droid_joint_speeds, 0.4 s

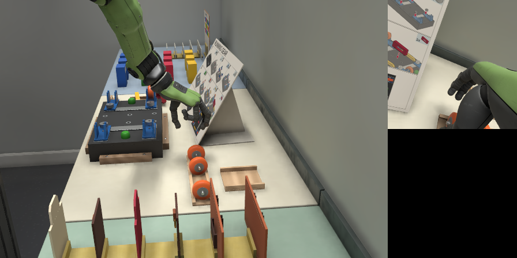R joints -51 59 93 -51 134, 172 -588 104, 13 -5 -99, 5 -100 5, 56, tips 15 12 124, 24 82 126, 7 83 125, -10 40 66. Torso joints 886. Base. Camera -918 -823 566, 90 19 -39, 19 -98 -3

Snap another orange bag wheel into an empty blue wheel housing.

[-0.08, 0.01, -0.31, 0.51, -0.46, 0.42, 0.000, 0.000, 0.000, 0.000, 0.000, 0.000, 0.000, 0.000, 0.000, 0.000, 0.000, 0.000, 0.000, 0.000, 0.000, 0.000]
